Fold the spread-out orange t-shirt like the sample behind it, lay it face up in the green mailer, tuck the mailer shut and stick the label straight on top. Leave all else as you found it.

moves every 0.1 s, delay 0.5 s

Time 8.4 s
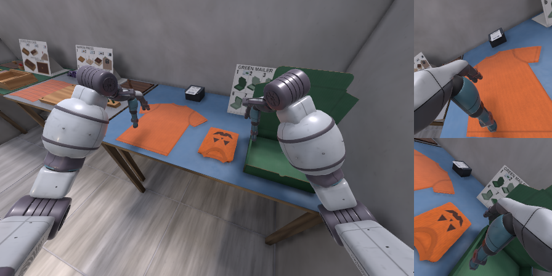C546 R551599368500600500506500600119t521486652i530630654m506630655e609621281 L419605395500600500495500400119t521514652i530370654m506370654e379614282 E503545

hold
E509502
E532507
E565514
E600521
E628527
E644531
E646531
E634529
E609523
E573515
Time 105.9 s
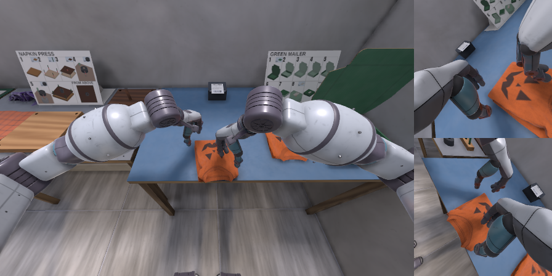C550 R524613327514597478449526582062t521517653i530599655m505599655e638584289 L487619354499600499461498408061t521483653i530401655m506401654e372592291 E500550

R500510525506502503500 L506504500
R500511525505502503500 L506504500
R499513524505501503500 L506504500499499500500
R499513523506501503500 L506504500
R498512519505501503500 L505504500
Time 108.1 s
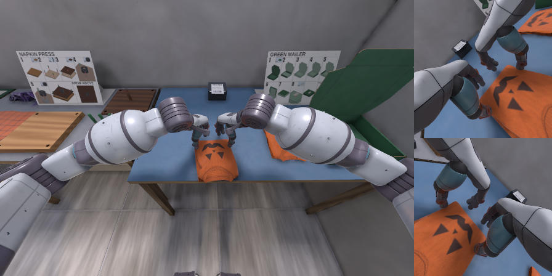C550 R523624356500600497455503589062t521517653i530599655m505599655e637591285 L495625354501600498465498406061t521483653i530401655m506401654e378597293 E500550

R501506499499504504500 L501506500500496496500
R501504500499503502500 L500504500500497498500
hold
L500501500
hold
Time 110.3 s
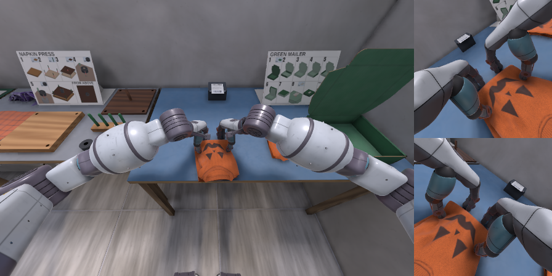C550 R523631355490599494466502594062t521517653i530599655m505599655e639595280 L496632354511599497476499403061t521483653i530401655m506401654e378603288 E500550

hold
Lt502501501
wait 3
L501504500
R500503499t500504500i500496500m500496500 Lt500497500i500504500m500503500
R500503498t500505500i500495500m500495500 L500503498t500495500i500505500m500505500
R501503498i500495500m500495500 L500503497i500505500
R501503498t501505500i500494500m500495500 L500503497t501495500i500505500m500505500
R501504498i500494500m500495500 L500503497t501496500i500506500m500505500
R500504497t501504500i500494500m500495500 L500504497t501496500i500506500
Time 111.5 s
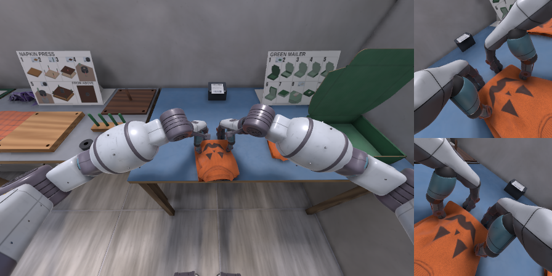C550 R523632355490599494466502594061t521517653i530598655m505598655e639595280 L496632354511599496476499403061t521483654i530402655m506401654e378603288 E500550

R500503497t501504500i500494500m500495500 L500504497t501496500i500506500m500504500
R500503497t501504500i500494500m500495500 L500504497t501496500i500506500m500504500
R500503497501500501500t501504501i500494500m500495500 L500503497t501496500i500506500m500504500
R500504497t501504501i500494500m500495500 Lt501496500i500506500m500504500
R500504497t501505500i500494500m500495500 L500504497t501496500i500506500m500504500
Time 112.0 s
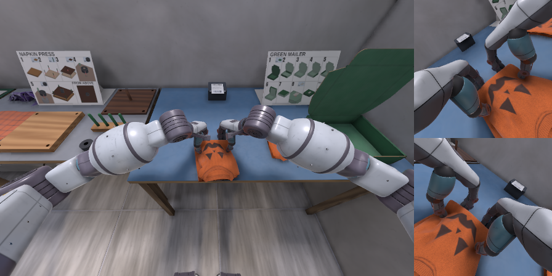C550 R523632354490599494466502594047t521522653i530589655m505590655e639595279 L496632353511599497476499403046t520477653i530411655m506410654e378604287 E500550

R500504497t501506500i500493500m500494500 L500504497t501495500i500506500m500504500
R500504497t501506500i500493500m500494500 L500504497t502495500i500506499m500504500
R500504497t502506500i500493499m500494500 L500504497t502496500i500507499m500504500
R500504497t502506500i500492499m500494500 L500504497t502495500i500506500m500504500
R501504496t502507500i500493500m500494500 L500503497m500504500
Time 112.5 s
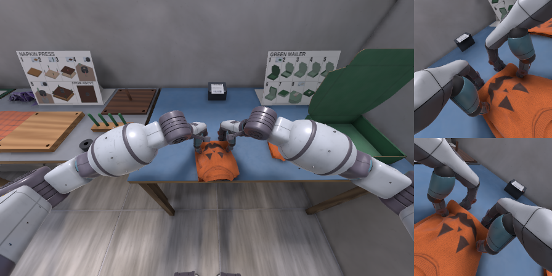C550 R523631353489599495465502594034t520527653i530580655m506582655e640595278 L496632351511599497476499403034t520472653i530419655m506415654e377604287 E500550

R501504496t501506500i500494500m500494500 L500503497t501496500i500505500m500504500
R500504497t501507500i500493500m500494500 L500504497t501496500i500507499m500504500
R500504497t501507499i500492499m500494499 Lt501496500i500507499m500505500
R500504497t501507499i500492498m500493499 L499504498t501496500i500507499m500505500
R501504497t501502499i500493498m500493499 L499504497t501496500i500506499m500505500
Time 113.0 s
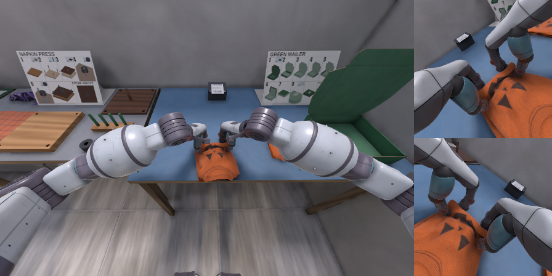C550 R523631351489599495465501594018t520534654i530571655m506573655e641595278 L496632350511599497476499403021t520466653i530427655m506422654e377604286 E500550

R501504497i500497499 L499504497t501496500i500507499m500505500
R501504497t501507498i499494498m501498498 L500504497t501496501i500502500m500505500
Rt502518496i499488496m501496497 Lt501495500i500502499m500506499
Rt503527492i499482493m501493496 L500504499t501500500m500506499
Rt503529490i499480491m501491495 Lm500506499
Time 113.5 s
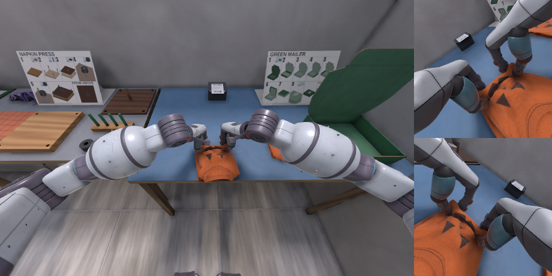C550 R523631349489599495465501594007t520538653i530565655m505566655e641595277 L496632348511599497476500403010t520461653i530432655m506428655e377605285 E500550

Rt503529490i498480491m501490495 L499504500m500506500
Lm500506499
Rt503528490 Lt501489497i499509497m500504497
Lt502478493i499515494m501506495
Lt503470490i499520492m501509495
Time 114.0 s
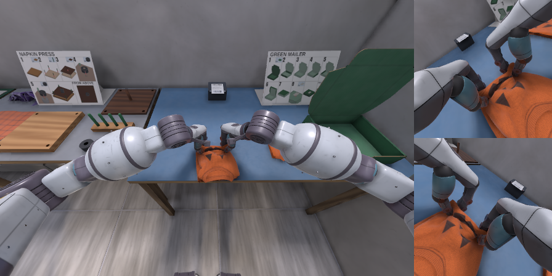C550 R523631349489599495466501594003t521541653i531563655m506565654e641595276 L496632348511599497476500403007t521460653i530432656m506433655e377605285 E500550

Lt503472490i499519492
hold
Lt503473490
hold
Lt503472490i498519492m501510495
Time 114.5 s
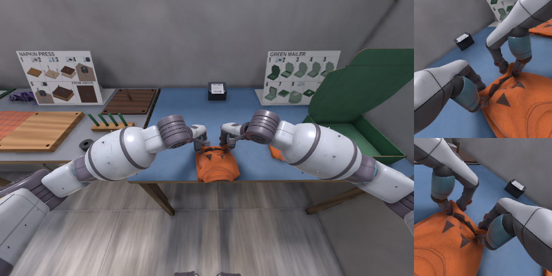C550 R523631349489599495466501594003t522541653i534563655m507565655e641595276 L496632347511599497476500403003t521458653i531434655m506435654e377605285 E500550

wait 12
R500502500 L500502500
R500499500 L500500500
R500495500501500500500 L500496500
R500491500 L500491500501500499500
R500485500502500501500 L500485500
R500481500 L499481500m500511495
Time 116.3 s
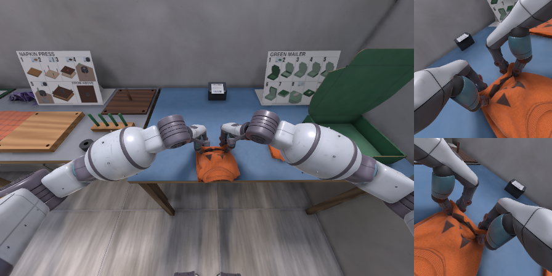C550 R523631349489599495466501594003t522541653i534563655m507565655e641595276 L496632347511599497476500403002t522458653i534436655m507435655e377605285 E500550

R500478500502500501500 L499478501502500500500
R500477500 L499476501
R500476500502500501500 L500476501502500499500e499490507
R500475501502500501500 L500476501502500499500e499489508
R501476501502500501500 L500476501502500499500
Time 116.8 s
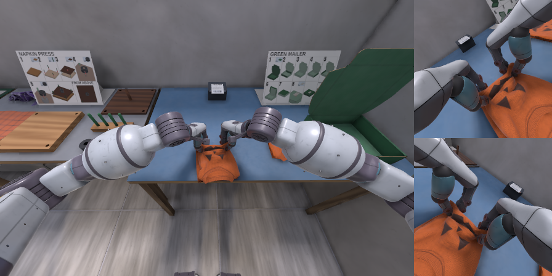C550 R523626349488599497466499594002t522541653i534563655m507565655e642593277 L496627347512599498476501403001t522458653i534436655m506435655e376603286 E500550

R501476501502500501500 L500476501502501499500
R501476502503500501500e502489505 L500476503503501499500
R500476503503501501500 L500476504503501500500
R500477503 L500477504502501500500
R500477504502501501500 L500477504502501499500i494518492
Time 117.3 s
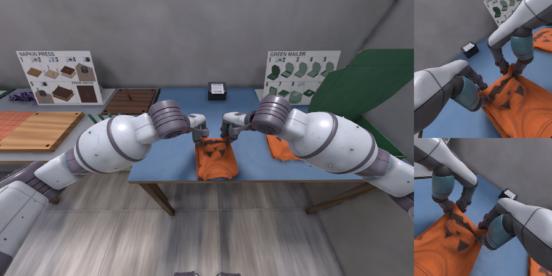C550 R523614349487599500466495594002t522541653i534563655m507565655e643590279 L496615348513599501477505403001t522458653i534436655m506436655e376599290 E500550

R501477504503501501500 L500477505503501499500
R501477505503501501500 L500477506503501499500t503471490i496519492
R501477506503501501500 L500477507503501499500e500488508
R501478508503501501500 L500479509503501499500i503521492
R500479509503501500500 L500480510503502500500m501511494
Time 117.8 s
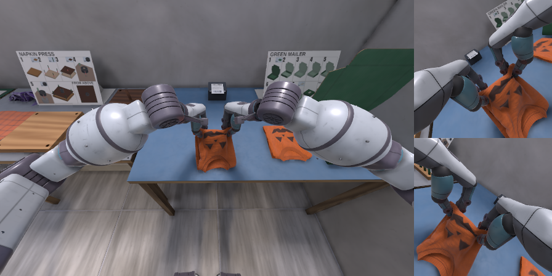C550 R524602350485599505467491594002t522541653i534563655m507565655e643585282 L496603350514599506475509404001t522458653i533435655m506436655e377595293 E500550

R500481509502501500500 L500481510502502500500t505471489
R500484508502501501500 L500484509502501499500t505470489i504521491
R501488507502501501500e500493504 L500488507m501511495
R501491505 L500492504
R501494503 L500495503501500500500
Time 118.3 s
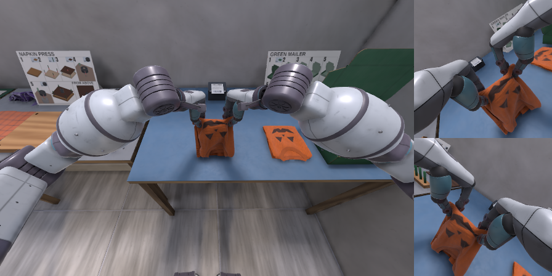C550 R524591354484598510469485594002t522541653i534563655m507565655e642582285 L496592354516598510473514405001t519458653i525435655m506436655e377590297 E500550

hold
R500499501 L500499501
hold
hold
hold
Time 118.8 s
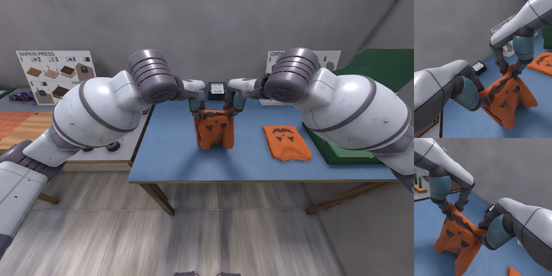C550 R524585357484598513470483594002t522541653i534563655m507565655e642579287 L496586357517598512472517405001t519458653i525435655m505437655e378588299 E500550

hold
hold
hold
hold
hold
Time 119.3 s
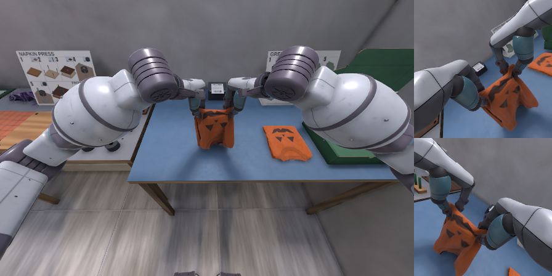C550 R524585357484598513470483594002t522541653i534563655m507565655e641579287 L496586357517598513472517405001t519458653i525435655m505437655e378587299 E500550

hold
hold
hold
hold
hold
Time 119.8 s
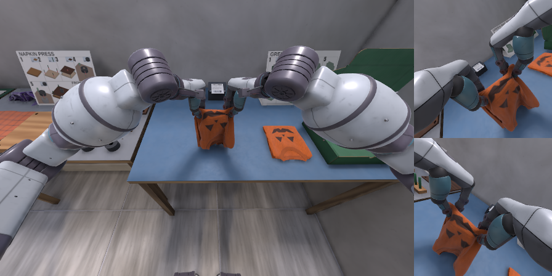C550 R524585357484598513470483594002t522541653i534563655m507565655e641579287 L496586357517598513472517405001t519458653i525435655m505437655e378587299 E500550

hold
hold
hold
R500495500e496505499 L499495500e503503498
R500486500501500500500e491506498 L499486500e510505496
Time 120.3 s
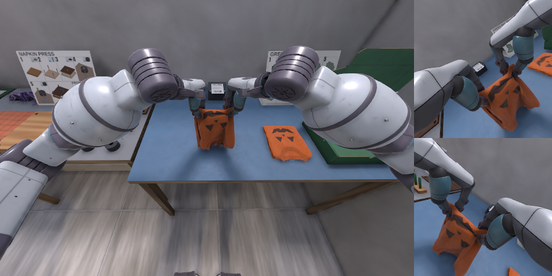C550 R524585357484598513470483594002t522541653i534563655m507565655e641579287 L496586357517598513472517405001t519458653i525435655m505437655e378587299 E500550

R500477500e487502498 L500476500501501500500e515502495
R500470500e486496499 L500470500e516497496
R500470499e487492499 L500470500501500500500e515492496
R500472499501500500500e489489498 L500473500e512488495
R500476500e492487496 L500476500e510487494
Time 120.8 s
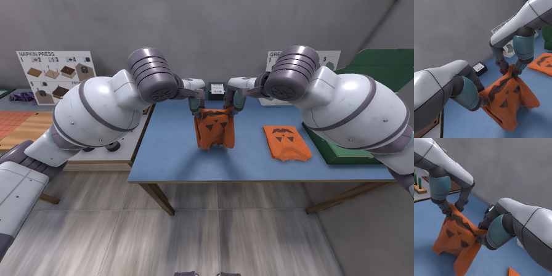C550 R524584357483598513470483594002t522541653i534563655m507565655e640583288 L496585357517598513472517405001t519458653i525435655m505437655e380590299 E500550

R500479500e492486495 L500479500e509487493
R500481500e492487494 L500480500e509488491
R500485500e492489491 L500484499e509490488
R500491500499500499500e491492488 Le508493484
R500500499e492501491 L500500500499500501500e508502487
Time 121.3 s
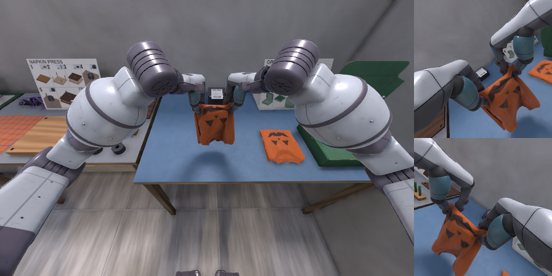C550 R524582362483598514471481594002t522541653i534563655m507565655e634592291 L496583362517598514472518406001t519458653i525435655m505437655e386600302 E500550

R500504499499500500500e495505495 L500504500e506506494
hold
hold
hold
L499499499
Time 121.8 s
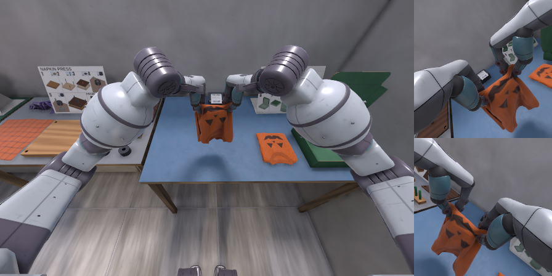C550 R524588368484598514470482594002t522541653i534563655m507565655e630599292 L496589368517598513472518406001t519458653i525435655m505437655e391607301 E500550

hold
hold
hold
Re492509500
Re482522499
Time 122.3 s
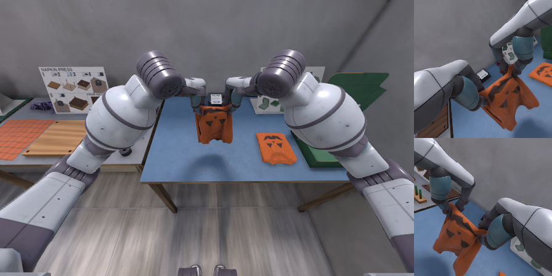C550 R524589367483598513471483594002t522541653i534563655m507565655e630600292 L496590367516598513472517406001t519458653i525435655m505437655e392608301 E500550

Re474531499
Re470531499
Re468530499
R499499500e466529498
R499500500e464528498
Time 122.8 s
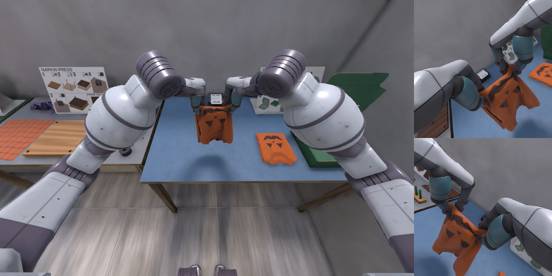C550 R524589367483598513471482594002t522541653i534563655m507565655e627604291 L496590367516598513472517406001t519458653i525435655m505437655e391608301 E500550

R499500500500500499500e462527498
R500500500e462525498
Re473517499
hold
hold
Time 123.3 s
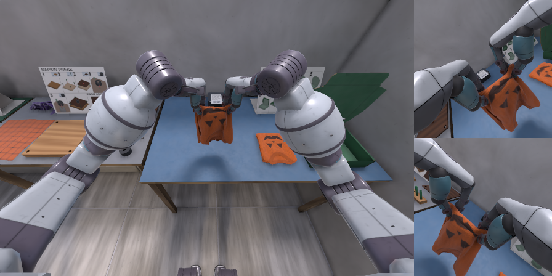C550 R524589367483598513471482594002t522541653i534563655m507565655e611619290 L496590367516598513472517406001t519458653i525435655m505437655e392608301 E500550

hold
hold
hold
B500497498
B500493496
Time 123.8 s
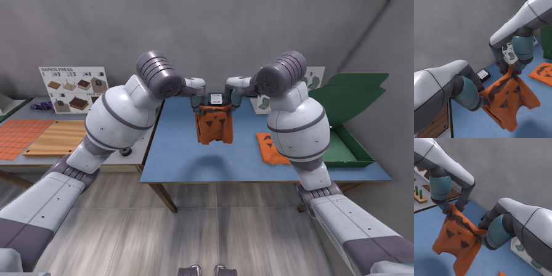C550 R524589367484598513471483594002t522541653i534563655m507565655e600626290 L496590367516598513472517406001t519458653i525435655m505437655e392608301 E500550

B499488493
B499483490
B499479487
B499476485
B499472484
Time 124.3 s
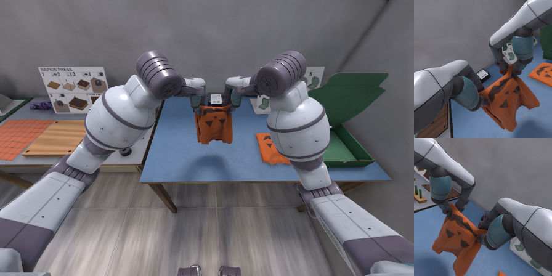C550 R524589367484598513471483594002t522541653i534563655m507565655e601626290 L496590367517598513472517406001t519458653i525435655m505437655e392608301 E500550

B498469482
B498466480
B498464478
B498462477
B498460476
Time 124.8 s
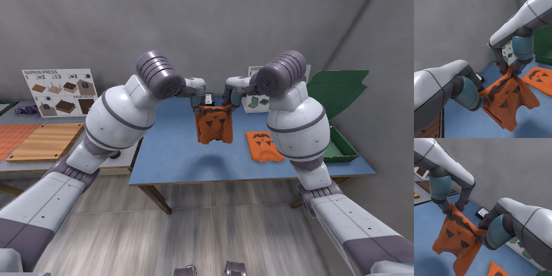C550 R524589367484598513471483594002t522541653i534563655m507565655e601626290 L496590367516598513472517406001t519458653i525435655m505437655e392608301 E500550

B498459476
B498458476
B497458475
B497459475
B497460476
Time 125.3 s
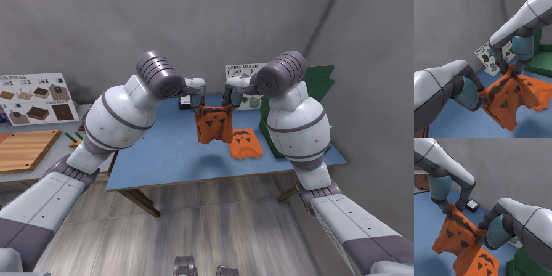C550 R524589367484598513471483594002t522541653i534563655m507565655e600626290 L496590367516598513472517406001t520458653i525435655m505437655e392608301 E500550

B498461477
Rm500489495 B498462478
B498465479
L500500500 B498468481
Rt503528490 B499471482
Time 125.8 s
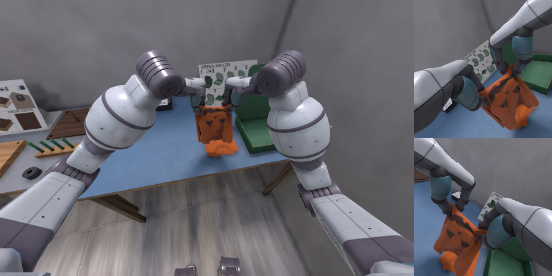C550 R524589367484598513471483594002t522541653i534563655m507565655e600626290 L496590367516598513472517406001t520458653i525435655m505437655e391608301 E500550

L498500500500500499500 B499474484
B499478487
L499500500 B499481490
B499486492
B500490494
